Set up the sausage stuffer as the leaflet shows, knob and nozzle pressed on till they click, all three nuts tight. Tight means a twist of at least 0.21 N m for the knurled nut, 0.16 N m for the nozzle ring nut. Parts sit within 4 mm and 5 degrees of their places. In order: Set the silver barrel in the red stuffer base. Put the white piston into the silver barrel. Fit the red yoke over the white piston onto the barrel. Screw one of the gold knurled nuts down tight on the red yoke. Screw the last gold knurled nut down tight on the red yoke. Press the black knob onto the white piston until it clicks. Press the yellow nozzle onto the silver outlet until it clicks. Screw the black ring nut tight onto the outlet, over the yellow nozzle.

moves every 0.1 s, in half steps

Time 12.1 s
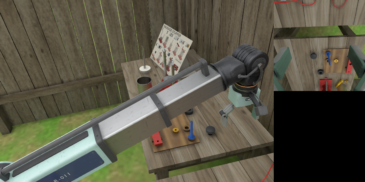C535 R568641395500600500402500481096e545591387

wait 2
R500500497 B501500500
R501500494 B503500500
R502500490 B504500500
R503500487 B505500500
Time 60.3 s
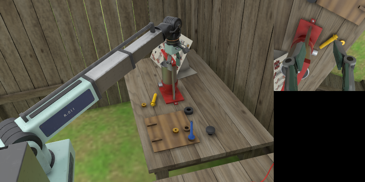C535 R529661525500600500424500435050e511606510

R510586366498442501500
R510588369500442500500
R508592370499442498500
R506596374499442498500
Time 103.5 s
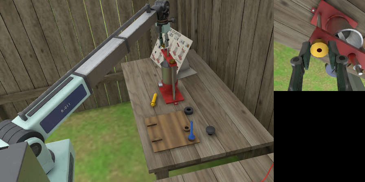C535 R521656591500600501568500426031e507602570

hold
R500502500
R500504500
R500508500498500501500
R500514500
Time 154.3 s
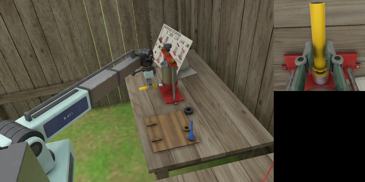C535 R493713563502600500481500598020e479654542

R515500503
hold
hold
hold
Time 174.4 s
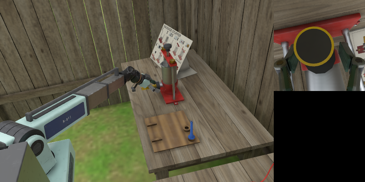C535 R503717565569569521481489598068e453673529

R501500489386502479500
R501496492386502479500
R501496492384502478500
R499494493384502478500
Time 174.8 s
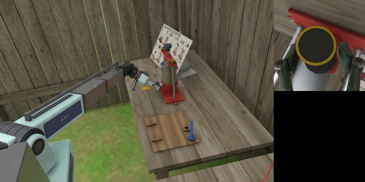C535 R503717564577561481483548586068e451675550

R499494493384502478500
R501492494384502478500
R501494494384502478500
R500492497386502476500
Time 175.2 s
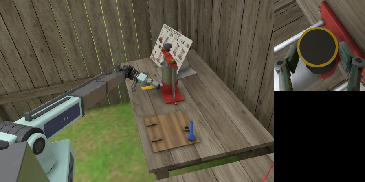C535 R504716563583530452491590542068e449689566

R499492498393502479460
R498494501432502486460
R498500501479500496460
R500502500533500506460
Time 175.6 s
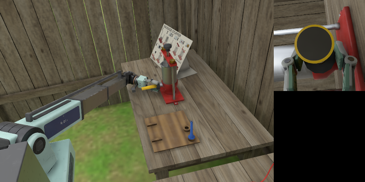C535 R503715563584507446498600509052e448704572

R500506500574500515460
R500506500598500519490
R500508503610500522490
R498508504616500522490
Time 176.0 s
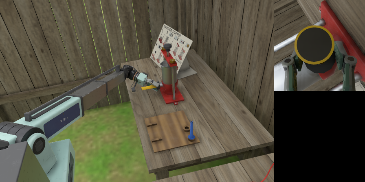C535 R503716563582538457489584554051e449690567

R499506506616500522500
R498506507617500524500
R498504507616500522500
R499502508617500524500
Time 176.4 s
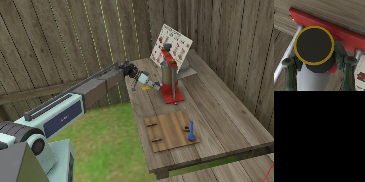C535 R503717564576564489482536591051e451676551

R499502508617500524500
R499500508618500523500
R499498508617500524500
R499496508616500522500
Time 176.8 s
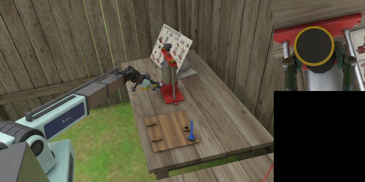C535 R503717566568567531481475595051e453673529

R498496507610500522500
R497496505583500518500
R498496504
hold
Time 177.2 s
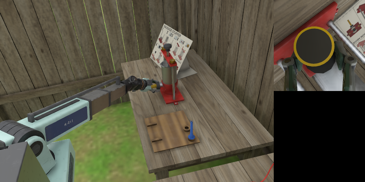C535 R503717567563554556485438577051e455679514

hold
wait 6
R500498503
hold
hold
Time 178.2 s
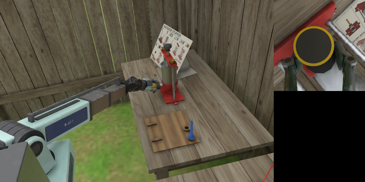C535 R503717567563553557485436575051e456679513

R500498500489500499517
R500498500473500496500
R502500499446500490500
R502502496419500486500
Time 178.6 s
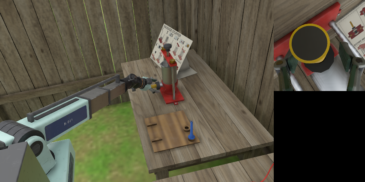C535 R503716567564559548483449584068e455677516

R502506493398500482500
R501504492388500479500
R500500490386500479500
R500498490386502479500
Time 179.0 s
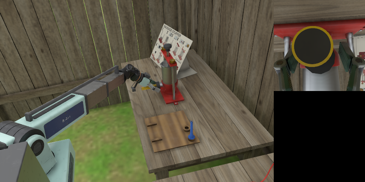C535 R503717565571569511480504598068e453672534

R500496490386502479500
R500496490384502478500
R501494492384502478500
R501494492384502478500
